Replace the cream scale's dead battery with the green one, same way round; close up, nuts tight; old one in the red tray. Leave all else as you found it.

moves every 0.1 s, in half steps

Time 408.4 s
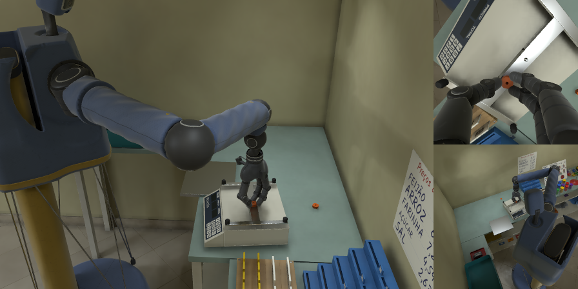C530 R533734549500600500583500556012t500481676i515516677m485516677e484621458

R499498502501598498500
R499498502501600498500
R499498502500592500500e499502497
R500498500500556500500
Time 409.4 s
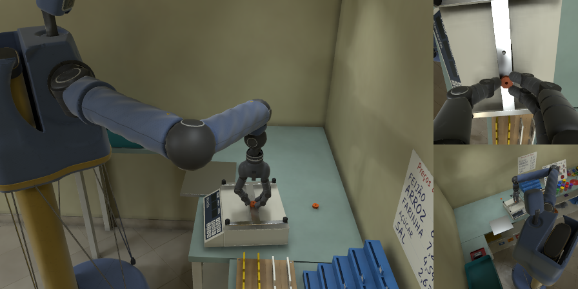C530 R533734550500600500600500490014t500480676i515516677m485516677e484621458

R497492501501484498500t500498499i500503500m500503500
R497494501501452498500t500498500i500503500m500503500
R496494498498420499500
R498496499498404499500t500499500e500498500
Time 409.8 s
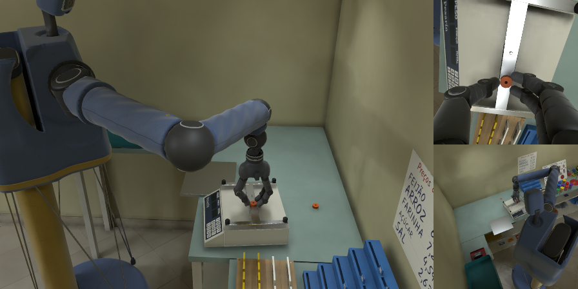C530 R533734549500600500597500523020t500477676i515519677m485519677e483621458

R498498499500402500500m500501500
R498498499500402500500i500503500m500502500
R498498499498402499500m500503500e501496503
R500494500498400499500m500502501
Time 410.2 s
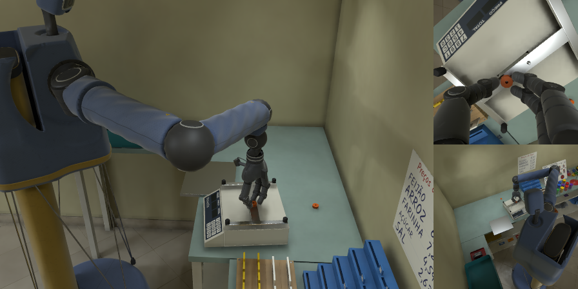C530 R533734549500600500558500582022t500477676i515521677m485521677e483620458

R499494502498400499500t500499501
R497498501500402500500m500501501
R497498501500402500500e498496499
R499496502498400499500
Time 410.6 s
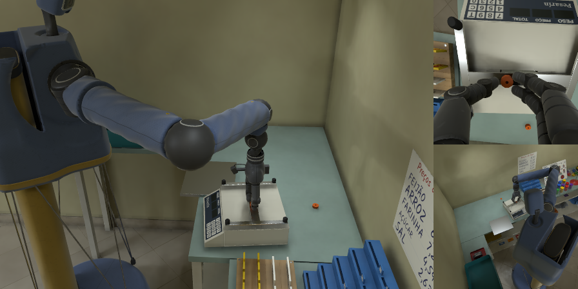C530 R534734549500600500489500599024t500476677i515522678m485523678e483620458

R499496502498402499500
R499498502498402499500i500501501
R499496502500402500500e500498500
R498496504500402500500
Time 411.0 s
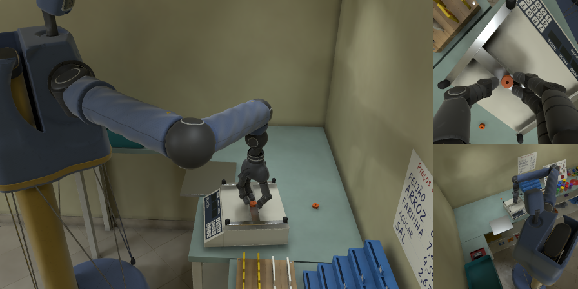C530 R534734549500600500425500567025t500475677i515523678m485523678e484619458

R498496504498402499500
R497498503498400499500e503496503
R497496503500402500500
R498496504500402500500
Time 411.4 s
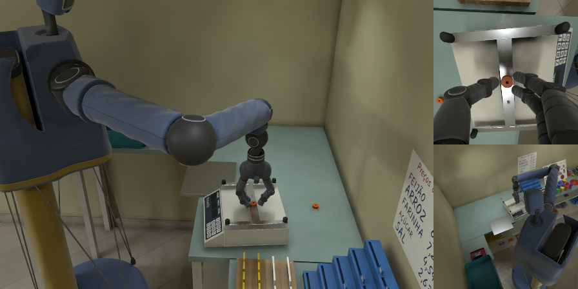C530 R534734550500600500400500500025t500476677i515523678m485523678e484618459

R497498501498402499500e499498497
R497496501498402499500
R497496503500402500500
R495498502500402500500e498498499
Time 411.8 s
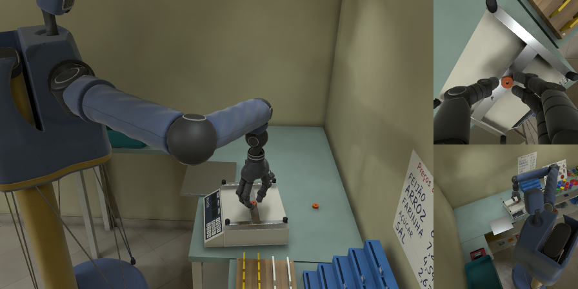C530 R534734550500600500425500434025t500476677i515523678m485523678e485618459

R495498502500402500500
R497494503500400500500
R495496502500402500500e497498497
R496498500499402497500
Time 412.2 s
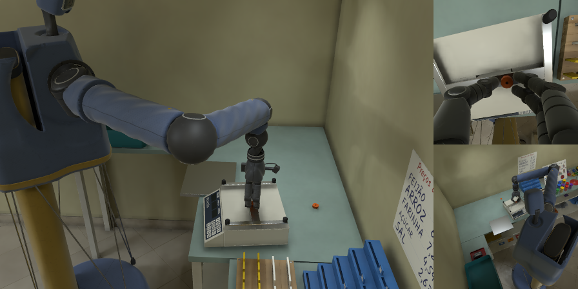C530 R534734550500600500487500401025t500476677i515523678m485523678e485617460

R496496500499402497500
R496498500500402500500e498498499
R496500500499400502500
R497500501498402499500
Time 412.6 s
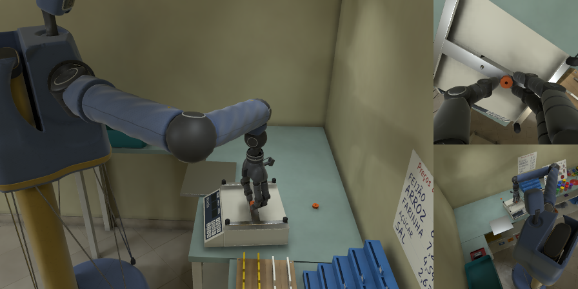C530 R533734550500600500556500417025t500476677i515523678m485523678e485616460

R496500500498434499500
R497498501500472500500
hold
hold
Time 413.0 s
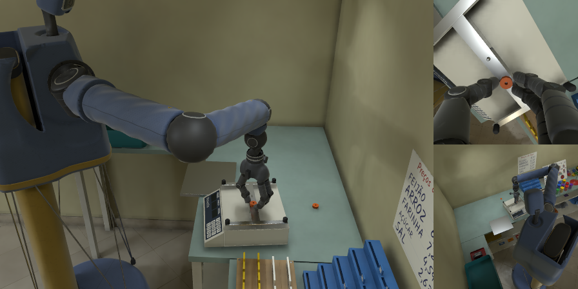C530 R533734550500600500579500438025t500476677i515523678m485523678e485616460

R497498501500504500500t500503500i500496500m500497500
R496498500500506500500t500506500i500494500m500494500
R497496501500508500500t500502499i500498499m500499499
R497496501501508498500t500504499i500498499m500497499
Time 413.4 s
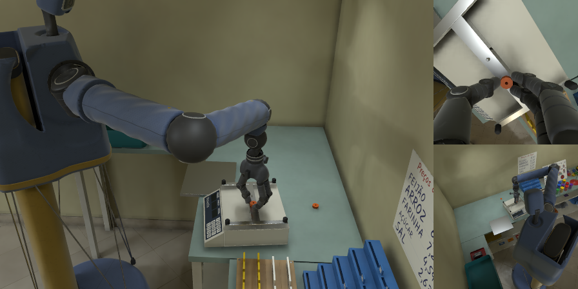C530 R533734550500600500576500435018t500478677i515519678m485519678e485617460

R497496501501510498500t500507497i500496498m500496498
R497496501500514500500t500506498i500497499m500496499
R499496502500520500500m500498499
R499496502500530500500t500505498i500498499m500498499e500496500
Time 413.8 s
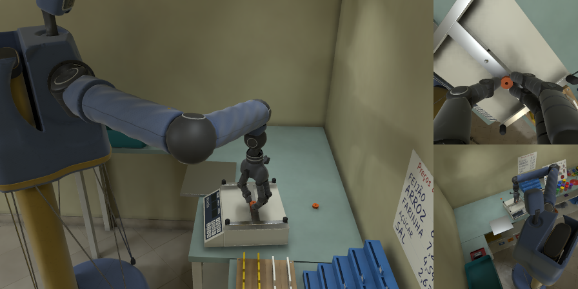C530 R533734550500600500569500428016t500480676i515517677m485518677e484617459

R498496499500556500500t500507497i500497499m500497499
R500496500500582500500t500508497i500497499m500496499
R500498500500594500500t500508497i500497499m500495499
R500498500500596500500t500509496i500496498m500495498e499502497
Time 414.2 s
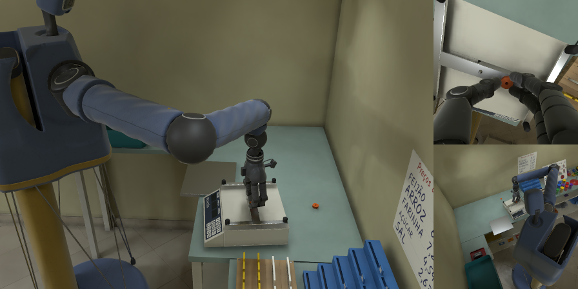C530 R533734550500600500524500403014t500481676i515516677m485517677e485617459

R500498500500598500500
R500496500500598500500t500510497i500495499m500494498
R498496499500596500500t500510497e496504494
R498496499501596498500
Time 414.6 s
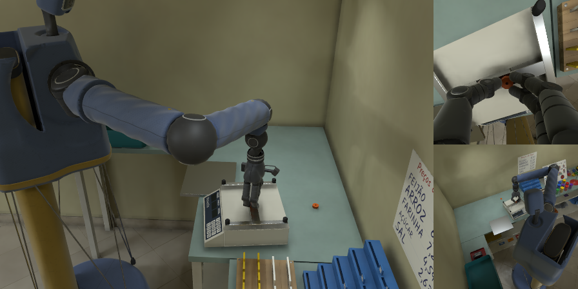C530 R534734550500600500455500411013t500481676i515516677m485517677e485617459

R498496499500596500500
R498498499500596500500i500494498m500492498e499504497
R498498499500598500500
R498496499500598500500
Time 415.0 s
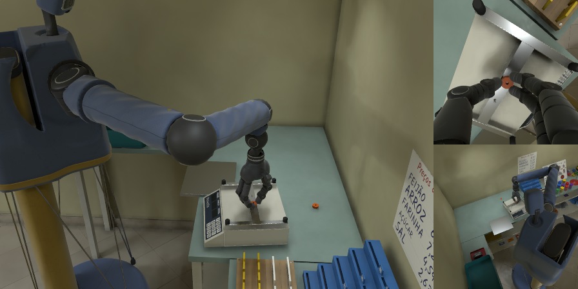C530 R534734550500600500407500462012t500482676i515516677m485517677e485618459

R496498498502596501500e495504496
R496498498500596500500
R496496498500596500500
R497498501500596500500
